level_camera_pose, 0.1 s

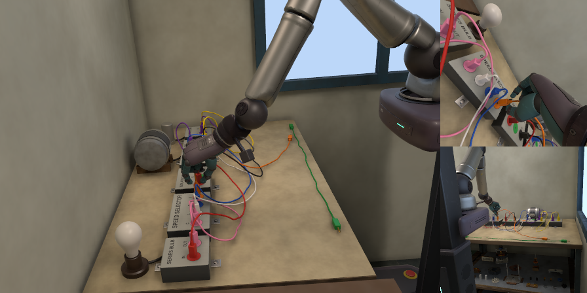R -99 486 913, -19 92 35, -97 -12 -22, 9, tips 15 30 124, 15 64 126, 7 43 74, -10 40 67, -21 39 60. Base. Camera 580, -3 40 92, 100 8 0
R475621478481592535403488478009t500500500i500500500m500500500r500500500l500500500 B500500500

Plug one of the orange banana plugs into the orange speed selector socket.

R475621478480592535403488478003t500504500i501494500l501500500
